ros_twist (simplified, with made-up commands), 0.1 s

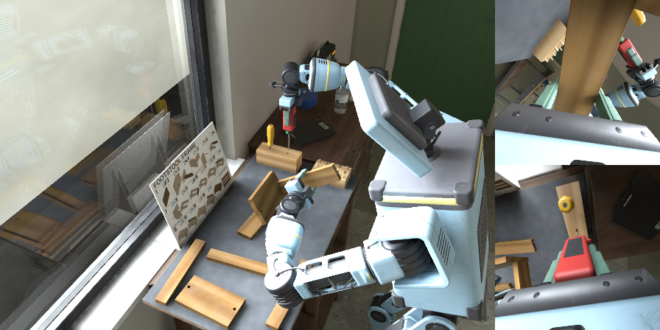R 600 -366 1091, 0 0 -100, 2 -100 0, 42. L 424 -131 1010, 1 -100 -9, 56 -7 82, 64. Base. Camera 37 1063 2078, 37 -69 -62, -89 -45 -4

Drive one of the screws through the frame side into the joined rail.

right_twist: {linear: {x: 0.000, y: 0.000, z: 0.000}, angular: {x: 0.00, y: 0.00, z: 0.00}}
right_gripper: {position: 0.032}
left_twist: {linear: {x: -0.015, y: 0.013, z: 0.002}, angular: {x: -0.15, y: 1.12, z: 0.12}}
left_gripper: {position: 0.054}
cmd_vel: {linear: {x: 0.000, y: 0.000}, angular: {z: 0.00}}
